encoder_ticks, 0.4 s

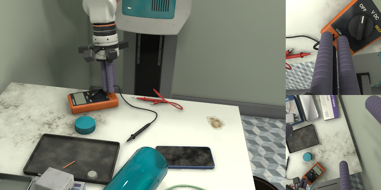R joints 170 -15 -25 94 45 -57 138, 664 -338 408, 57 -9 -81, 35 -87 34, 116. L joints 141 -6 48 108 -40 -58 95, 497 -67 55, 23 13 -96, -6 -99 -15, 10. Torso joints 567. Camera 1273 95 579, -82 -7 -57, -12 99 5
3982,1876,1768,3122,2564,1399,3616,116,3652,1974,2598,3277,1593,1386,3127,10,567

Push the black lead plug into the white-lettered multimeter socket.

3982,1876,1768,3122,2564,1399,3616,116,3649,1974,2594,3276,1590,1389,3124,0,567
